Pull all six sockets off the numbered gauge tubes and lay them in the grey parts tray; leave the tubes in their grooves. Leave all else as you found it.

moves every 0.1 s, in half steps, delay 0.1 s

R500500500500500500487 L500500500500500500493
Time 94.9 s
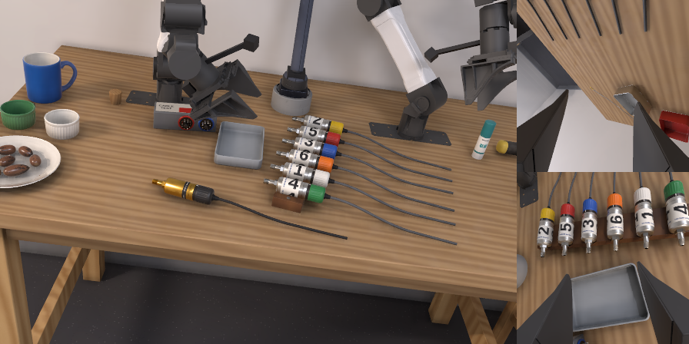C533 R518627507571571503489515402075 L632620518507580440564542564075

R500500500497498500500 L499500499501502499500
R500500500494494500468 L496500498503506497488
R500500497483484502500 L486500491506518492500
R500500494467468503485 L471502480513536485493
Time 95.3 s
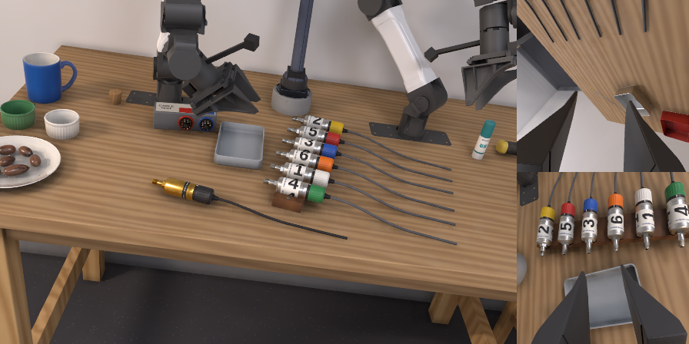C533 R518627507570571503491513401039 L631620518506581441566541563056

R501500489447450505500 L449502465521560478500
R502502485432432508500 L427500450525578471500
R504504475423422511500 L411500441524592470500
R506504468419416512500 L402504438522600474500
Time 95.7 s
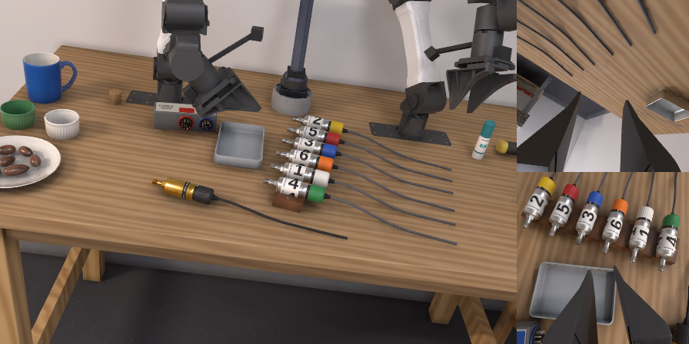C533 R518627504567574500525478406025 L620620511496588452592522533049

R507504464417410513500 L395506436518606478500
R506504462419408515500 L395508433515610484500
R505506461423406516500 L396510430509612489500
R503510462426406516500 L397514426506614495500
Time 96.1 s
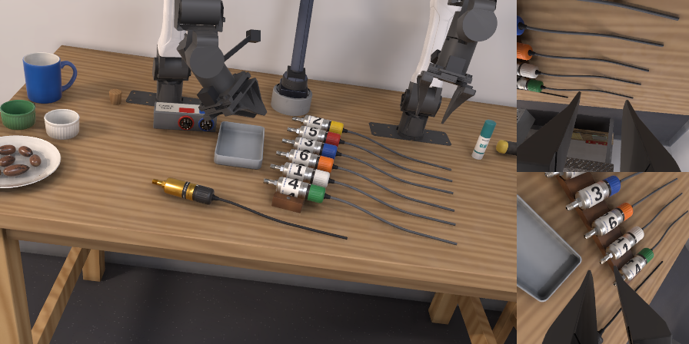C533 R520627497561579497571443458025 L601621499481594471594509467049

R505516461426406516500 L397522426501614501500
R505522461427404518500 L398530430497614508500
R505526458428402519500 L400536432492612515500
R506528456430400521500 L398540430488610519500
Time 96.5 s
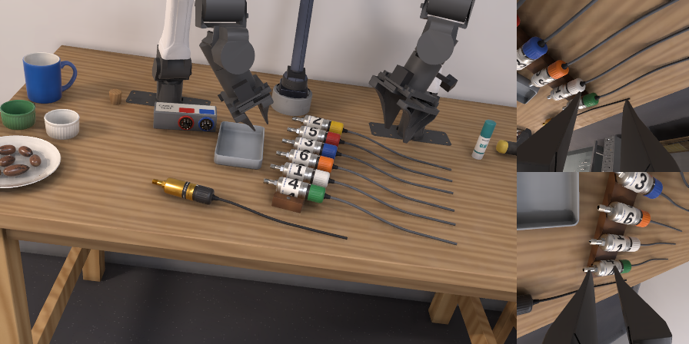C533 R521630490555583493580450534025 L582626486465593491547510412049

R506526456435404521500 L398544430486598523500
R506524456438408521500 L397548432486586523500
R506522459450422519500 L409544442488564519500
R506520462461442514500 L427538453492540512500
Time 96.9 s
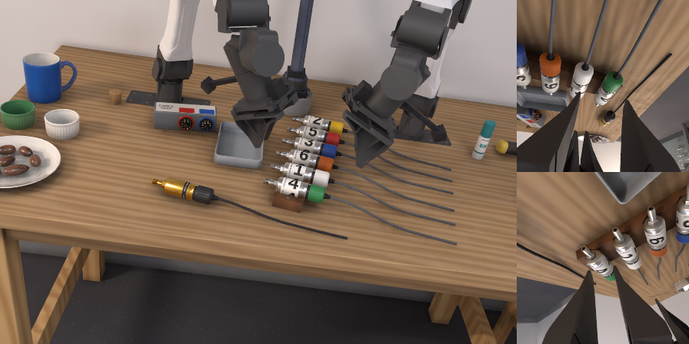C533 R521635483548587490546485588025 L563634474453588509488503401049

R506518471477464507500 L450526469495520507500
R504514478488482505500 L470516482
R502508487494492503500
R500502492 L492502497
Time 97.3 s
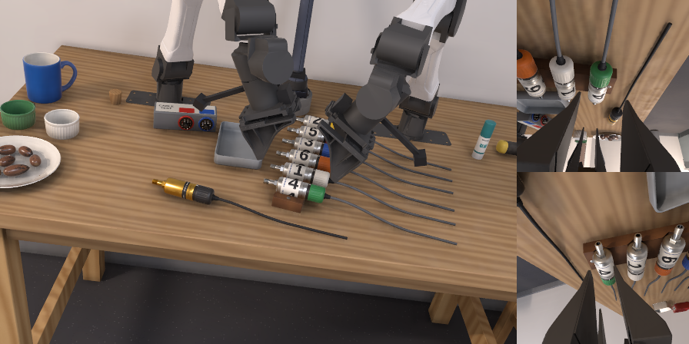C533 R522638478546588488526499596025 L555638469451586513475500403049

R500500494
hold
hold
R506512497499500499500 L496512501503498503500
R510526496497502497500 L490524504505496506500
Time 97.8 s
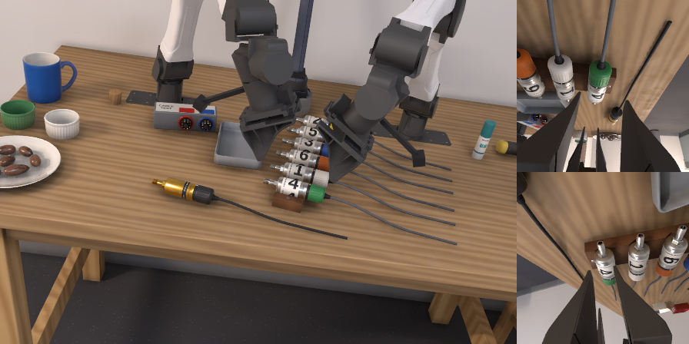C533 R522638478546588488526500597025 L555638469451586513475500403049

R516548494497504497500 L484542509508494509500
R520564495496504496500 L478554512508494509500
R523574495 L475564512507494507500
R523574495 L474564510
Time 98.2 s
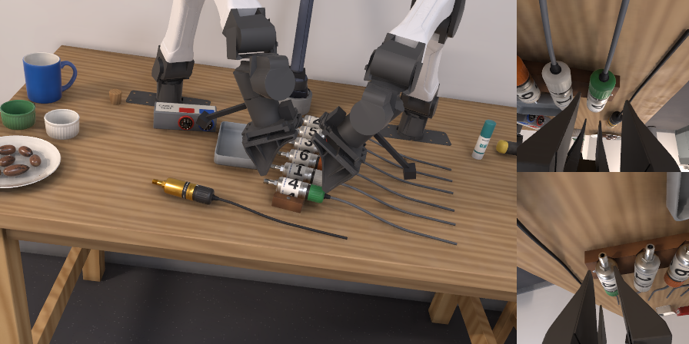C533 R525647477548587485527501596025 L552646470446583515478503402049

R520562495 L478552509
R514544498 L484536506
R507524499 L490520504
R503512500
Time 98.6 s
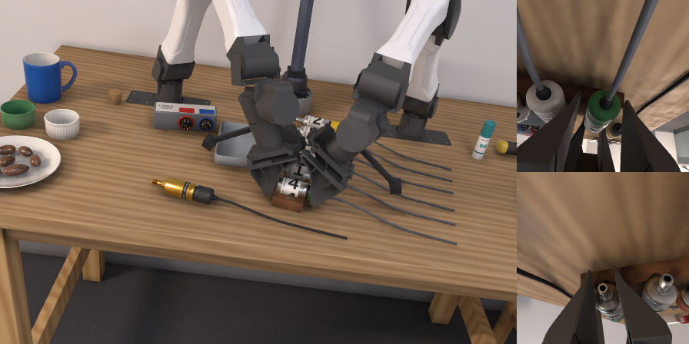C533 R529657476548586485527502596025 L549654471445582515479504402049

hold
R500504500500502500490 L499504501500500500460
R500504500500502500490 L499504501500500500460
R499504499500500500485 L500502500500500500460
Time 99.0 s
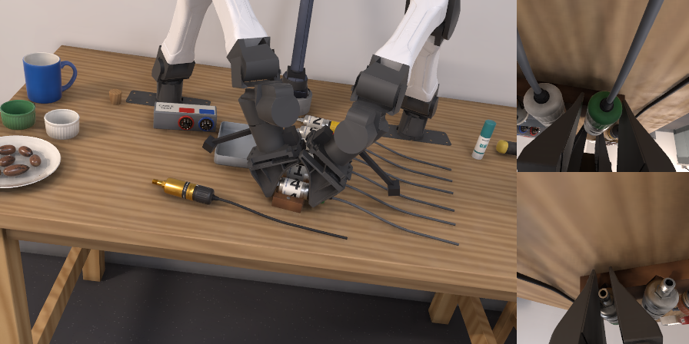C533 R529658476548586485527501596015 L548655472445582515479503402032

L500502500503500500490
L499502501503500500490
L499502501500500500490
hold
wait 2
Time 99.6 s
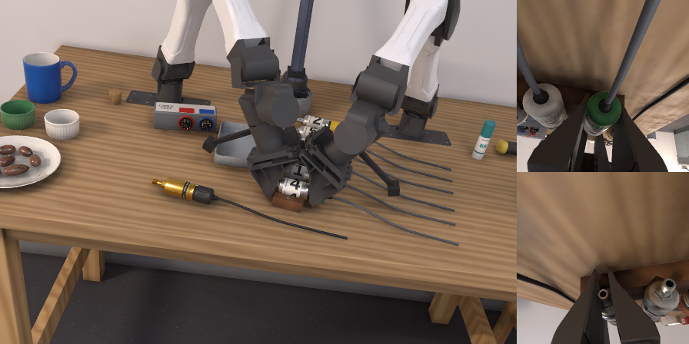C533 R529658476548586485528502596013 L548655471445582515479503402031

hold
L516504499500498494500
L531506496501496489500
L553510495500496479500
R501502501 L575512494499494469500
L597516490496492457500
L618518487495490447500
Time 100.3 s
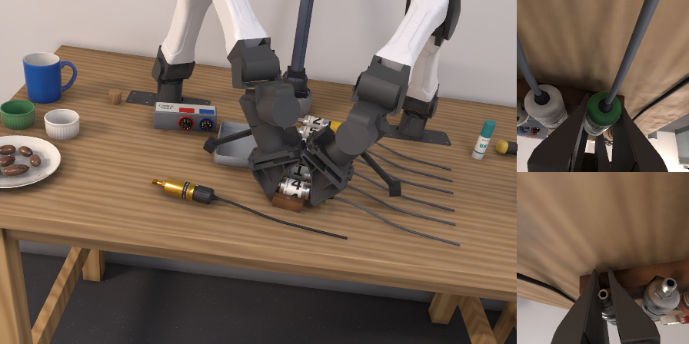C533 R529658476549586484527502596013 L550655471446583514479503402031

L635518488496488439500
L651516490496486433500
L658516492495486429500
L656516493495486429500
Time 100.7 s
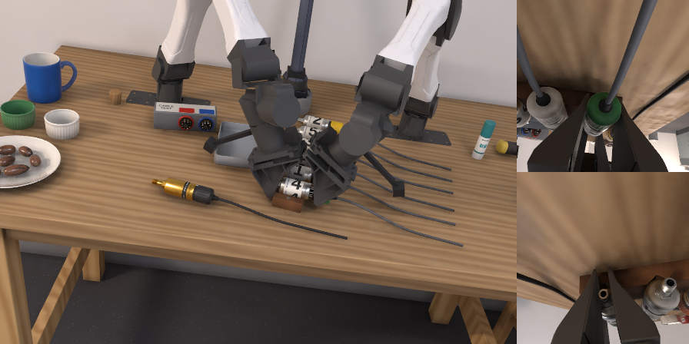C533 R529658476549586484528502596013 L557655469453587512482503402031

L582506504499496457500
L535498506
hold
hold
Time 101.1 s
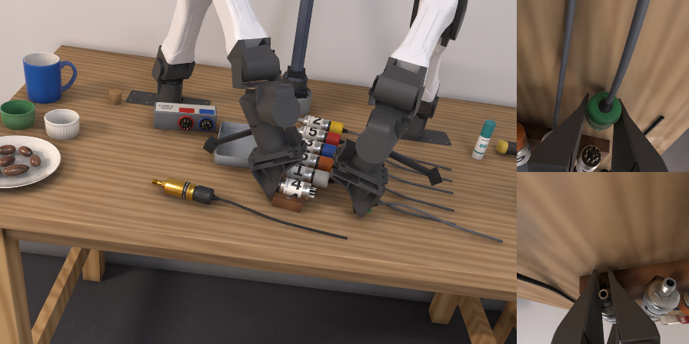C533 R529658476549586484528502596013 L572657468475596509487506401031

hold
hold
hold
hold
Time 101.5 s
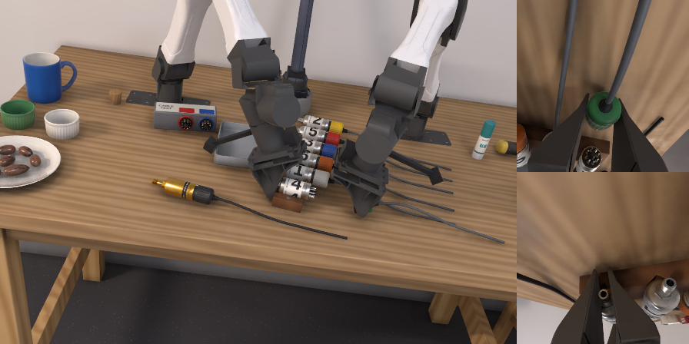C533 R529658476549586484528502596013 L572657468476597509487506401031

hold
R499502501501500501512 L504486499
R499498501 L504468499
R497476503 L504446502
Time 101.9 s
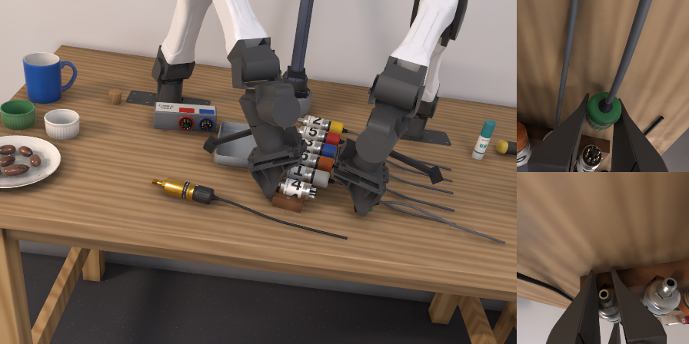C533 R529658476548586484528502596025 L572656468476597509487506401031

R494452505 L501428504
R484424506501504501500 L490422509
R468406510501508501500 L471426518
R437404517504516504500 L438450535500504500500
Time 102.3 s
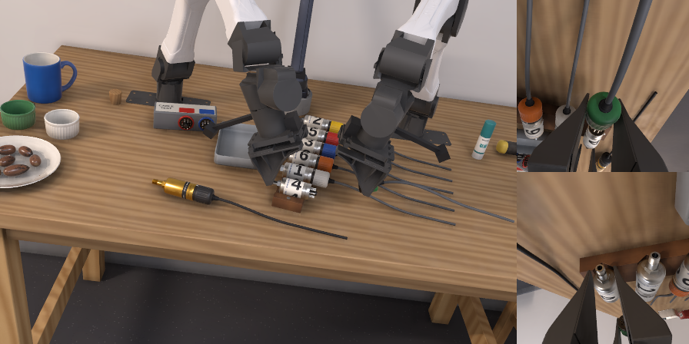C533 R527648477548587484529501596025 L571643470476597509487506401031

R407412523507522505500 L406472554499510501500
R380442531508530506500 L382488570498528504500
R364470538507534507500 L372492579497546508500
R354490542507534507500 L367498583497558511500
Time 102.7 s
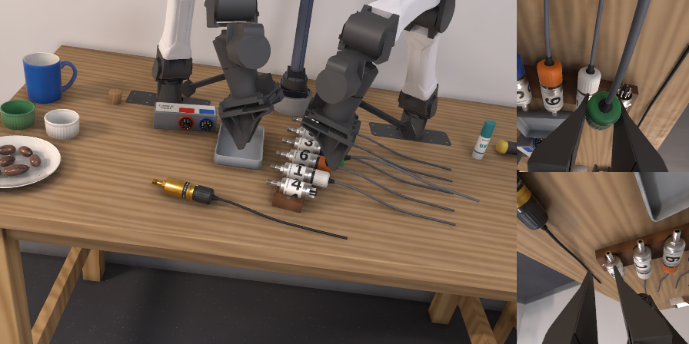C533 R510634481542589481543499590025 L553639480475596511475505403031

R345496544507536507500 L363504587497566514500
R345498547505536506500 L362506586496568517500
R346500554505534506500 L365506583498568518500
R349502560504534504500 L385504570498562518500
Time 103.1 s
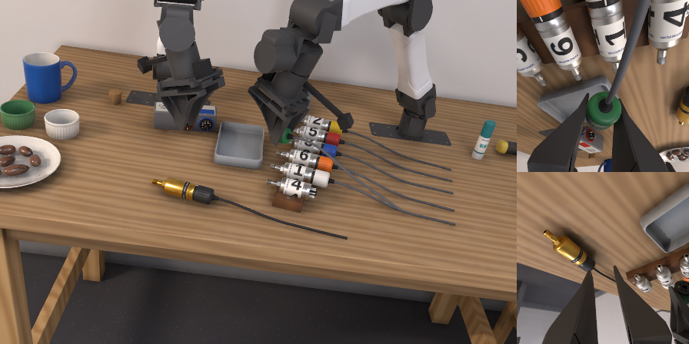C533 R481633489534591475563498578025 L528639496473594520438499422031

R348502568504534504500 L411502557496556517500
R357500571503534503500 L447500537497538511500
R362498572501534501500 L472500523500520506500
R375498565501530499500
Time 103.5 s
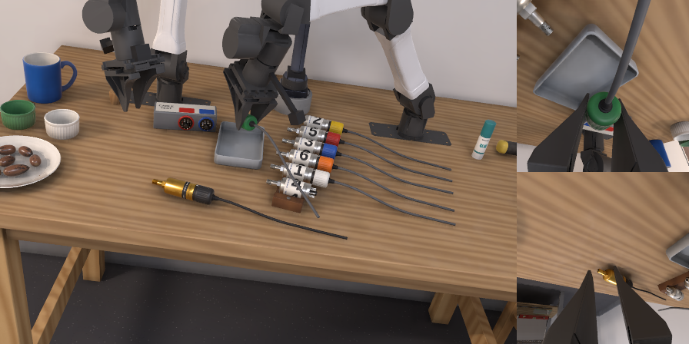C533 R453633501524592470579500562025 L514639506472592527417490445031

R391498556501526499500 L497500506501504501500
R420498540501520499500
R449498527500512500500
R475498514499506499500
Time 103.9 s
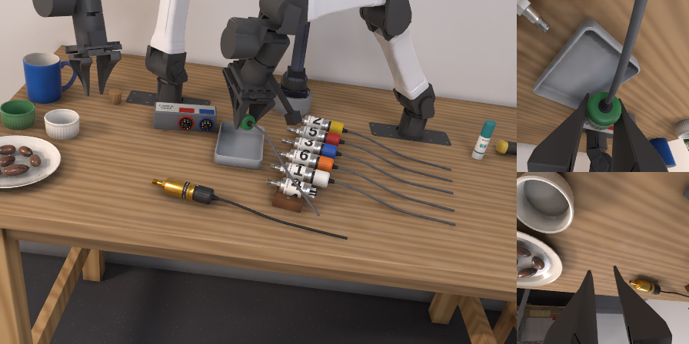C533 R434633511518593467588500548025 L513639507472592528416490446031

hold
R499500501
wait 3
L492508500
L486520497
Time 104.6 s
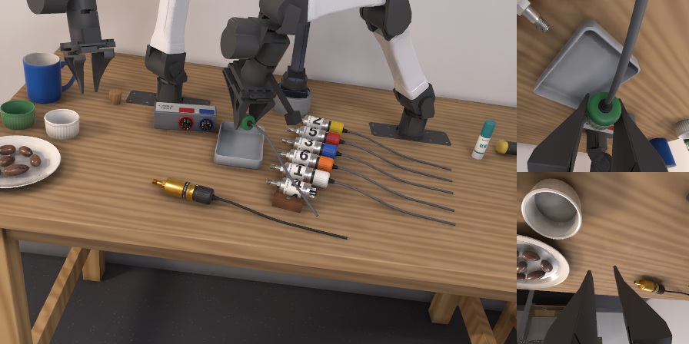C533 R432633512518592466589500546025 L513639507472592528416490446031

L479540492
L474554489500502500500
L478564490
L483566494
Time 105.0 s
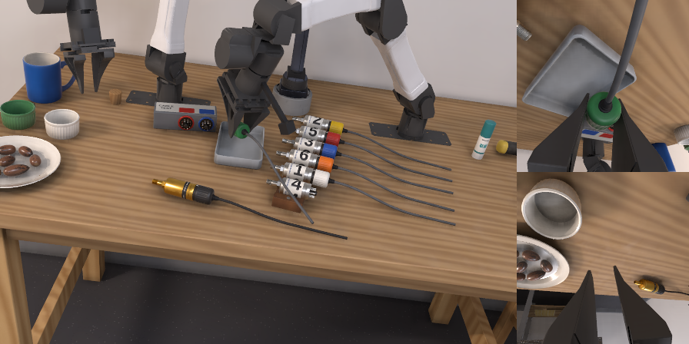C533 R432633512518592466589500546025 L510646506472592528416491447031

L489556497500502503500
L492540500500502503510
L496524501500502500506
L499512501500502500500
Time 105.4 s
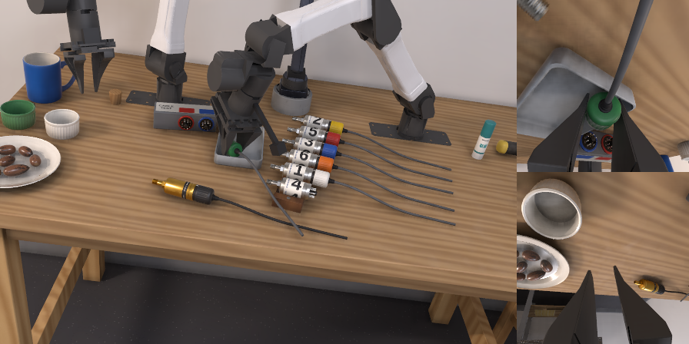C533 R432633512518592466589500546025 L508656505472592528416490447036

L499506501
hold
hold
hold
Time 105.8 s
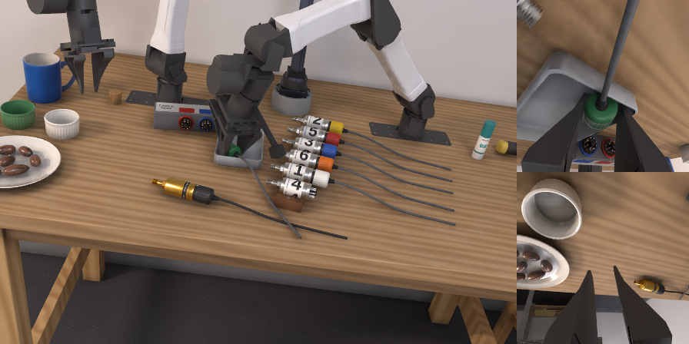C533 R432633512518592466589500546025 L508657505472592528416490447037

R509500498 L497486503
R516500494500496500500 L497466503
R539502483501490499500 L500442503
R562502470501482499500 L507428499500498500500
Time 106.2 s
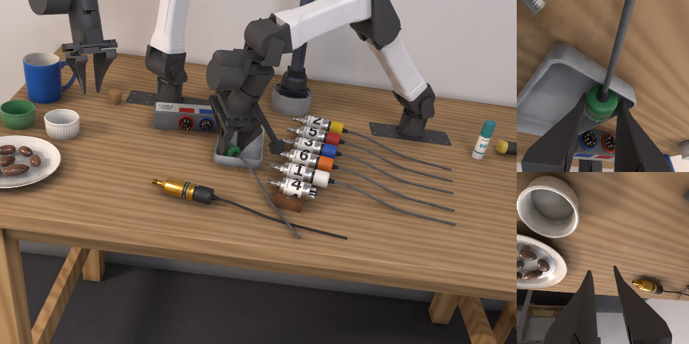C533 R434633512519592467588500548025 L508653505472592528415490448037

R595500456499474499500 L535428487501488501500
R621498446499470499500 L569444475504474502510
R644498444499466499500 L601470459508454503500
R657500449499464499500 L618492449513440505512
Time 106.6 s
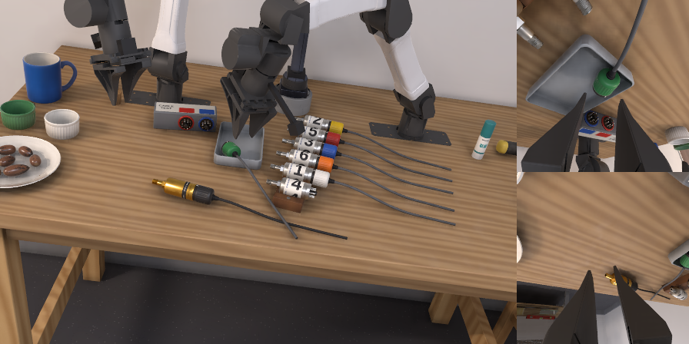C533 R453633503526592470578498563025 L516642501469591526422491439046

R666500457499464499500 L631498442517432506500
R671502465497464497500 L640494440518432508500
R668506474497464497500 L638490444521434508500
R664514478496464496500 L627490452521440508500
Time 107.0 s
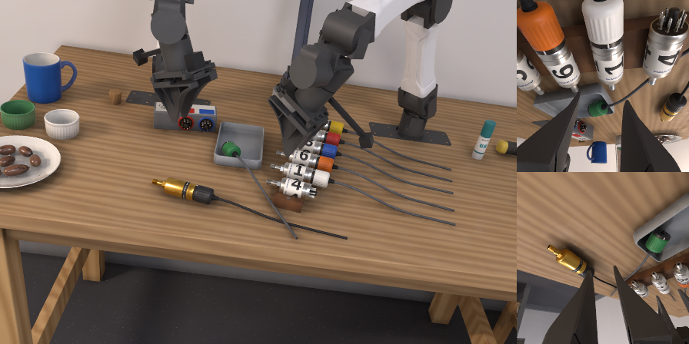C533 R484633494534591476560498580025 L541641490456588519455496411049

R655518483496466496500 L588492469515458508500
R651518490495466494500 L550496484508476506500
R633518495495468494500 L519498494504490504500
R609518498493472495500
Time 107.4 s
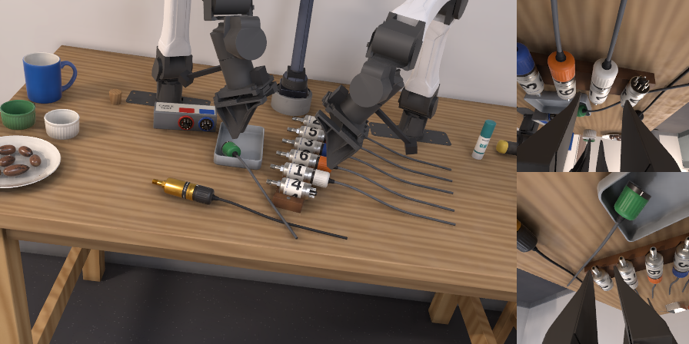C533 R513636491542589482541499591025 L556640484449585515478503403049

R581516499496478496500 L500498500
R554512500497486497500
R528508498497492497500
hold
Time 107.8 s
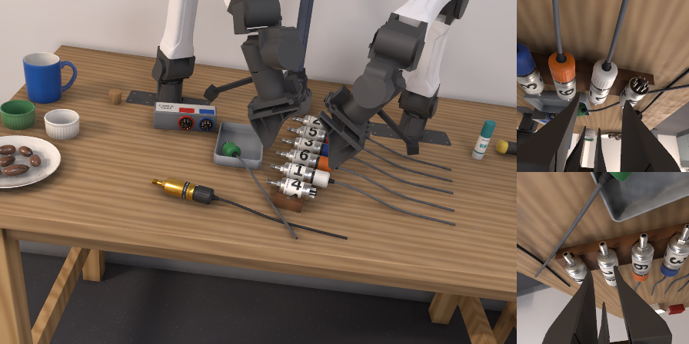C533 R526639491546588485529501596025 L556640484448584514479504402049

hold
hold
R506512500 L496506501
R510524499500498497500 L494516503501498504500
R514542498 L490534504503498506500
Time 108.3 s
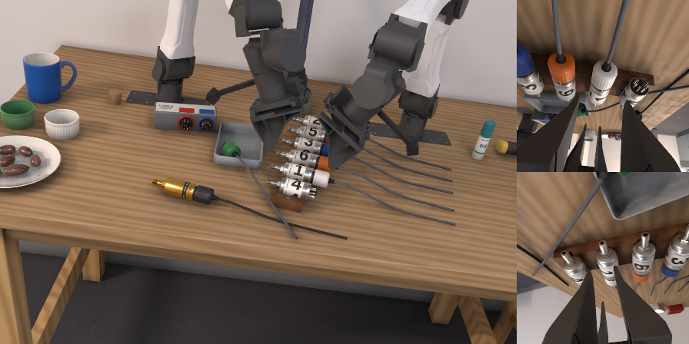C533 R527640490547587485528502596025 L556641484448584514479504402049

R520556498499500496500 L484548504503500506500
R523568498 L483556502501500504500
R524570497500500497500 L483558505
R520560495 L486548505
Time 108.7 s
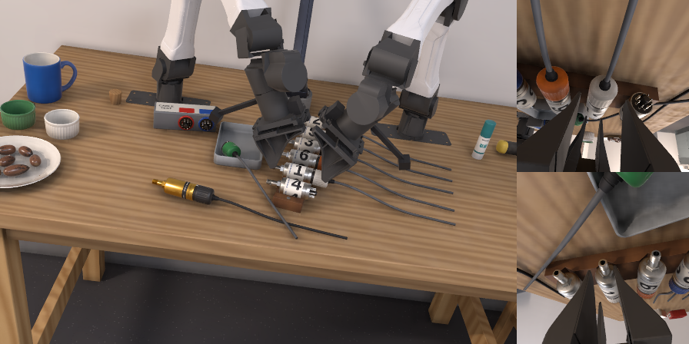C533 R531651490548586485528502596025 L554650484446583515479504402049

R513542496 L490534504
R507524499
L497508503
hold
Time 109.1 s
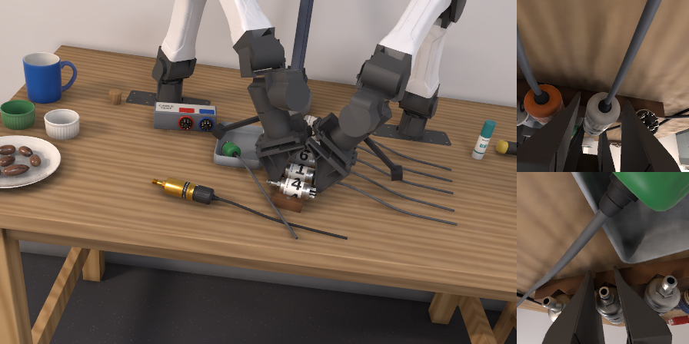C533 R533658490548586485527501596025 L552655485446583515479504402049

R501504499500500500475 L499502501501500501460
L499502501501500501460
L499502501501500501460
L499502501501500501490
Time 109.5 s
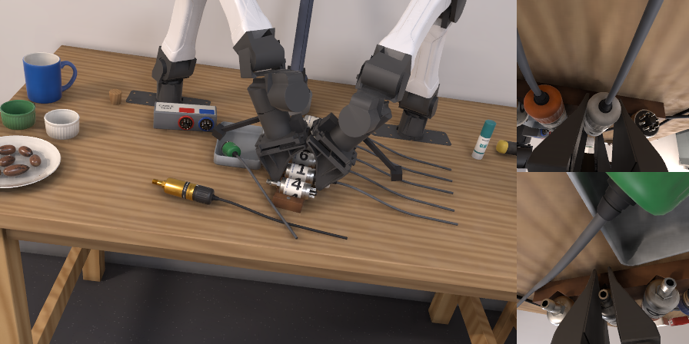C533 R533658490548586486527500596013 L553655485445582515479504402031

L497502503501500501490
L497502503501500501490
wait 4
L511504501500498494500
L528508498501496489500
L551512497500496479500
L575514496500494467500
L596514496498492456500
L616514494497488446500
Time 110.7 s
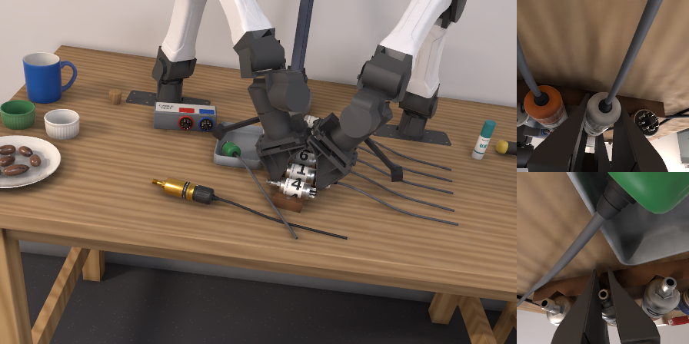C533 R533658490549586486527500596013 L554655484446583515479503402031

L635516496497486438500
L649518497496486430500
L656518499498486426500
L641516504499488431500
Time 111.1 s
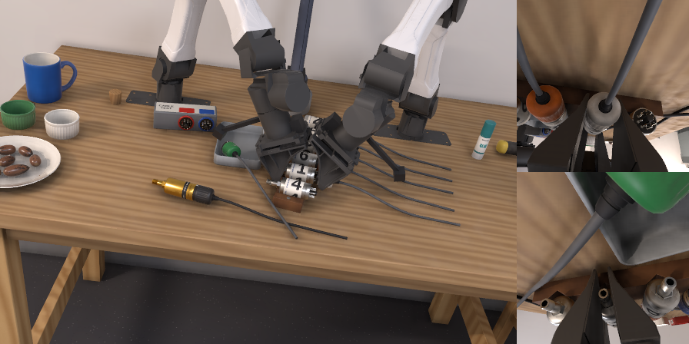C533 R533658490549586486528500596013 L558655483449585512481503402031

L568504509500498465500
L529500506
hold
hold
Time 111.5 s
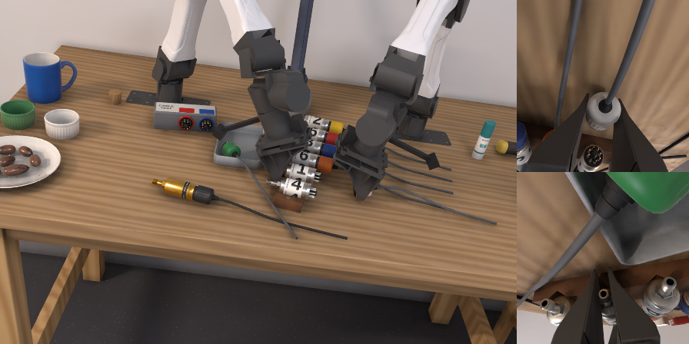C533 R533658490549586486528500596013 L575657482475596509487506401031

hold
hold
hold
hold
